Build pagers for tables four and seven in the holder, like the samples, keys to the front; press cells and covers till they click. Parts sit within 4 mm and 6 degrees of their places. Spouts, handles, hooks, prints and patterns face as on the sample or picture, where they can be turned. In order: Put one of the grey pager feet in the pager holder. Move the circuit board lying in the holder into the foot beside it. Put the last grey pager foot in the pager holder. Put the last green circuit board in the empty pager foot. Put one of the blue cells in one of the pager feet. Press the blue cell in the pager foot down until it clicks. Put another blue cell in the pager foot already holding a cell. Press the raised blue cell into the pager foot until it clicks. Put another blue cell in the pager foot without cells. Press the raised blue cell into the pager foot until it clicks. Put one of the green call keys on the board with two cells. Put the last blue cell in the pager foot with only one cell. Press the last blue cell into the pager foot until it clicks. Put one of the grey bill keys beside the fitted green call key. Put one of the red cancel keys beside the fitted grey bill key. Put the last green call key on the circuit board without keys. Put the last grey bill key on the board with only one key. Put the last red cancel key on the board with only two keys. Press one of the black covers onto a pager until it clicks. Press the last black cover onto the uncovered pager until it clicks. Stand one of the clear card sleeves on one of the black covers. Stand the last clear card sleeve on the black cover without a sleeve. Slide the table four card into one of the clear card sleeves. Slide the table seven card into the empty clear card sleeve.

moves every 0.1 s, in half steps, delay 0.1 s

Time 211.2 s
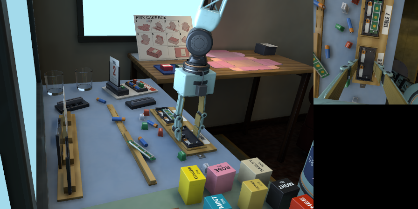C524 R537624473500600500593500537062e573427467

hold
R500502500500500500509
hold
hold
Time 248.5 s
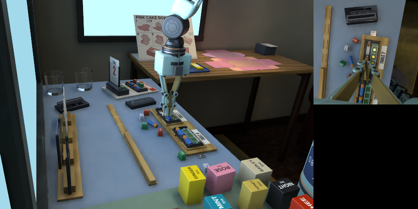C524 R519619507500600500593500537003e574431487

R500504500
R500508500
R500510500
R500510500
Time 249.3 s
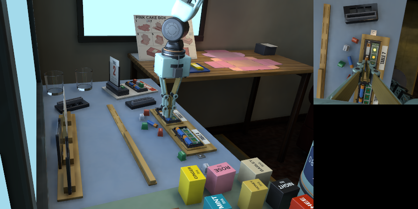C524 R520621507500600500593500537003e572432488

hold
hold
hold
hold
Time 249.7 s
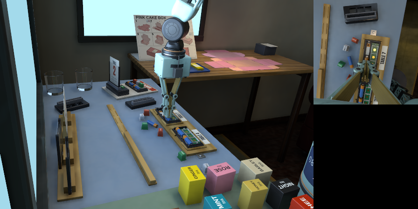C524 R520621507500600500593500537000e572433488

R500508500
R500498500
R496484498500494500500
R492474493500484500530
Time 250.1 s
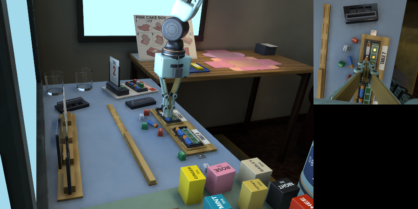C524 R519620507500600500593500538001e572432488

R477478484500462500500
R459492473500438500500
R448500466500422500500
R444502463500414500500
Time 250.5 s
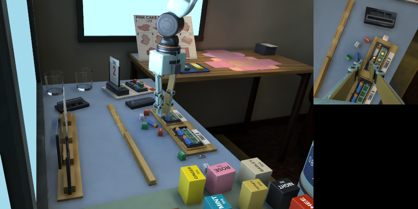C524 R513617503500600500573500568030e572431484

R444506463500412500500
R444508463500412500500
R452506470499426503500
R464506477499446503500
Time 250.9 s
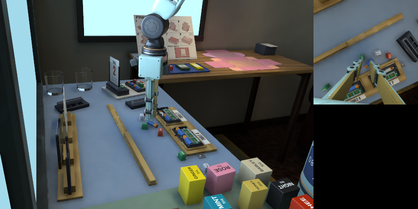C524 R502618496501600501523499597030e566436478

R479506487499468503500
R492504493499488503500
hold
R501502502498500501500
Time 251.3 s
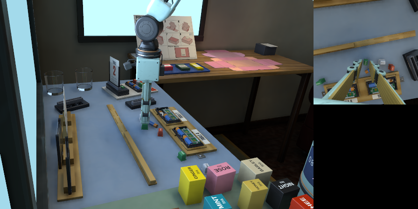C524 R497619492501600501495499600030e563438476

R500502500
hold
hold
hold
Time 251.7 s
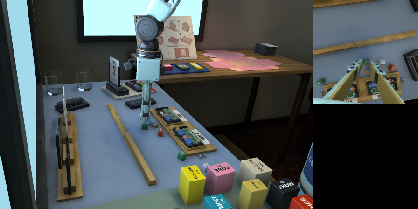C524 R497619492500600500495500600030e563438476

R500502500
R500508500
R500516500
R500520500
R500520500
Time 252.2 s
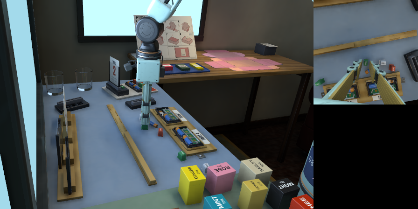C524 R497620492500600500495500600030e562439477

R500516500
R500510500
R500504500
hold
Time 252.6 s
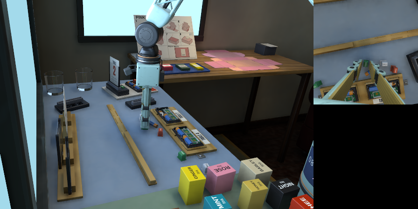C524 R497624492500600500495500600030e560441477

R500500500500500500484
hold
hold
hold
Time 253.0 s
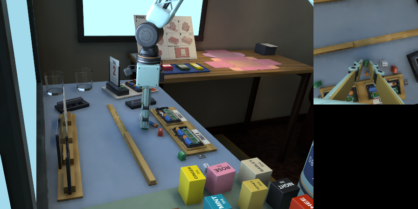C524 R497625492500600500495500600017e560441477

hold
hold
R500486500
R502472499500498500500
R513454495500486500500
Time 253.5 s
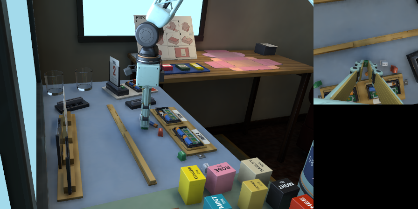C524 R497624492500600500495500600015e560441477

R525450488500470500500
R543464475500448500500
R560486465500428500500
R568500462500420500500
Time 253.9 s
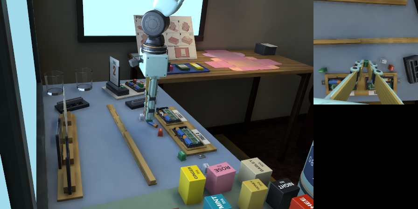C524 R501615490500600500478500598015e568432474

R571500463499418498500
R570500461500418496500
R571502459500418496500
R571502459499416498500
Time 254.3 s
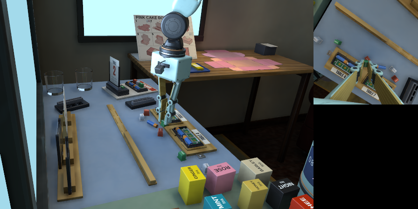C524 R518614481499600501421499561015e575426469

R572504460499414498500
R572504460500414496500
R568506462500420496500
R556506470498434497500
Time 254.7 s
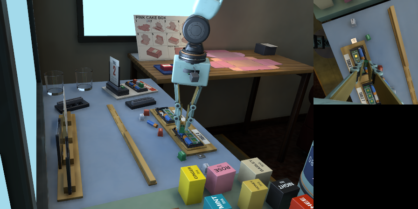C524 R534615472498600501400498500015e580421464

R541506479498454497500
R521506488498476497500
R505506497499492498500
hold
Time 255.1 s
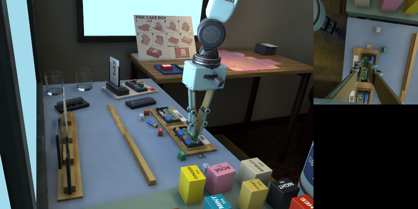C524 R543616467499600500407499463015e581420462

hold
R500500500499500498500
R500500500499500498500
hold
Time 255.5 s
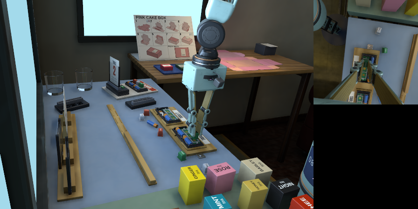C524 R543617467500600500407500463015e581420462

hold
R500504500
R501510502
R501512502
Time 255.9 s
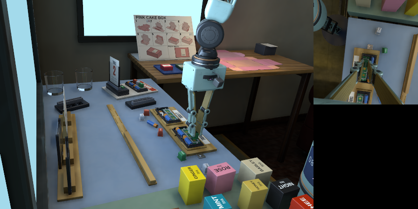C524 R543617467500600500407500463015e581420462

R500510500
R500508500
R500506500
hold
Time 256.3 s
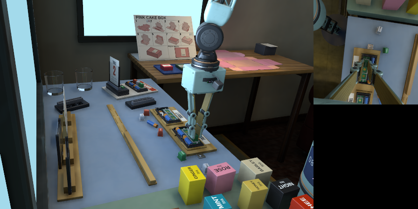C524 R543619467500600500407500463015e579422463

hold
R500502500500502500508
hold
hold
R500500500
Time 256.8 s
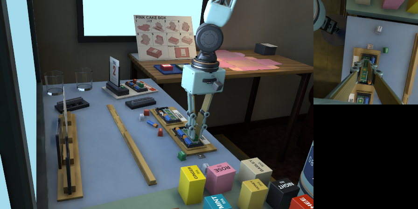C524 R543620467500600500407500464019e578422463

hold
R500494500
R500488500
R500482500
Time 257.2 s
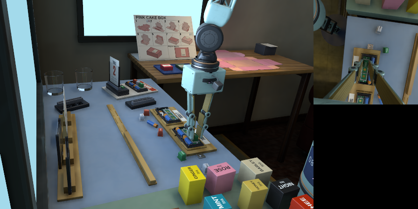C524 R543619467500600500407500464024e578422463

R497480502500498500506
R483486515500494500500
R468494528500490500500
R442504548500484500500
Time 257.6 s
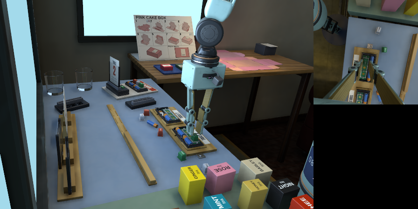C524 R542615468500600500408500461030e582420463

R420506565500478500500
R407510579500474500500
R404512581501472502500
R406514578504474502500
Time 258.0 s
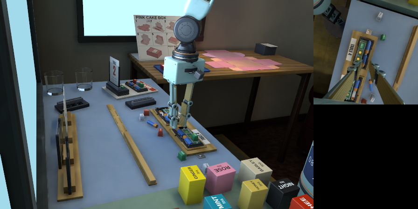C524 R526616482501600499415500447030e575426472

R414516571504476502500
R434514557503480505500
R458512539503488505500
R480508517503494505500
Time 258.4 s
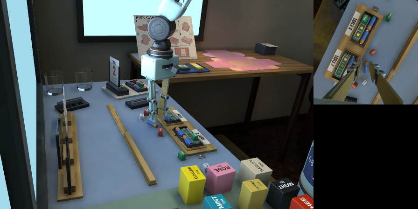C524 R507620497502600498426500433030e567435481

R493510504
hold
R500502500
hold
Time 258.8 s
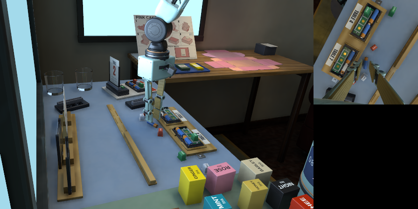C524 R505621499500600499428500431030e565437482

hold
hold
R500508500
R500516500
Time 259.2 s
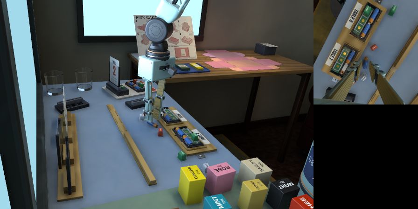C524 R504621499500600500428500431029e565437482

R500522500
R500520500
R500518500
R500514500
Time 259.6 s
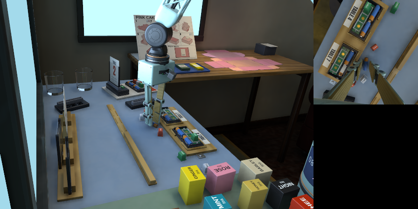C524 R504625499500600500428500431030e563439482

hold
hold
R502498499500500500483
R500500500
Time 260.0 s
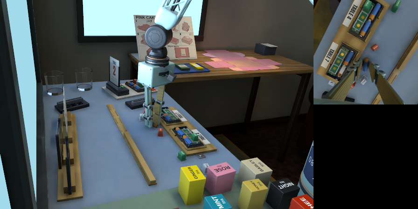C524 R505627499500600500428500431030e562441483

hold
hold
hold
hold
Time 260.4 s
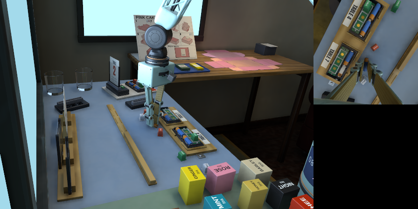C524 R504627499500600500428500431014e562441483

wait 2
R500486500
R501470502500504500500
R503454505500520500500
R503450510500540500500
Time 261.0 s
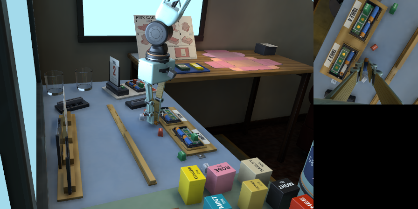C524 R505623499500600500426500433014e564438482

R505462513500560500500
R507484517499574498500
R506498518499580498500
R508500518500582500500
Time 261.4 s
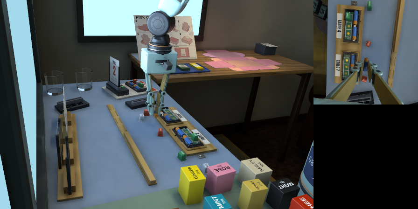C524 R506616503500600500403500475014e569434483

R508500518502584499500
R507500519502584499500
R507500519500584500500
R508500518500582500500
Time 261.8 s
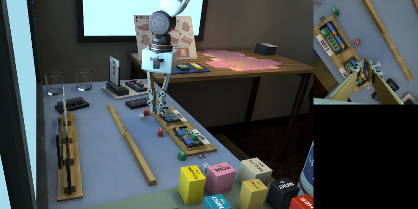C524 R507616507500600500408500539014e570434485

R508502518500582500500
R507502517500582500500
R508500518502584499500
R507502519502584499500
